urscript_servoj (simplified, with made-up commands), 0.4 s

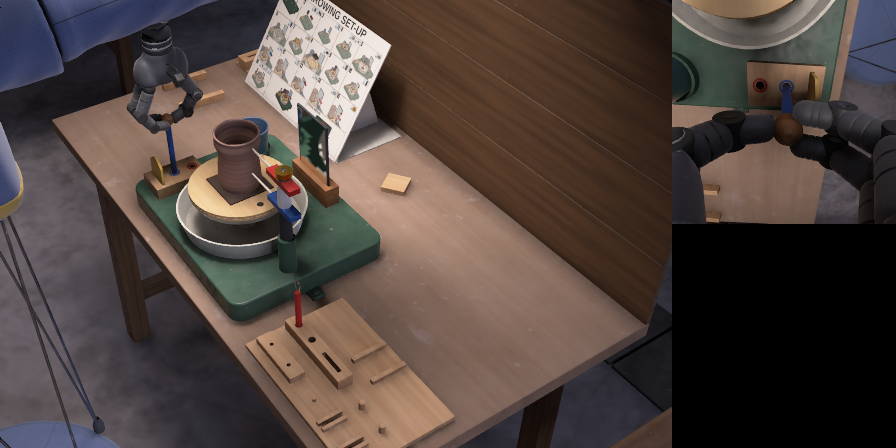R joints 97 3 -114 114 -66 -3 18, 537 143 966, 1 0 -100, -100 -1 -1, 11, tips 0 -18 158, 15 16 160, -15 16 159. Torso joints 845. Base. Camera -58 -1430 2106, 41 64 -65, 84 -54 0
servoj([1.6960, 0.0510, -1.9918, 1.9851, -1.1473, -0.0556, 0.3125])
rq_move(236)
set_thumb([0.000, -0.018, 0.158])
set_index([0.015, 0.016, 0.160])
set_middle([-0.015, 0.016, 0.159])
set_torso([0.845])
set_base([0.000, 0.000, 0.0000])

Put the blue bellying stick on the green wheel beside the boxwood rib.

servoj([1.6862, 0.0494, -1.9981, 1.9789, -1.1436, -0.0654, 0.3076])
rq_move(255)
set_thumb([0.000, -0.011, 0.155])
set_index([0.015, 0.010, 0.157])
set_middle([-0.015, 0.011, 0.157])
set_base([0.000, 0.000, 0.0002])
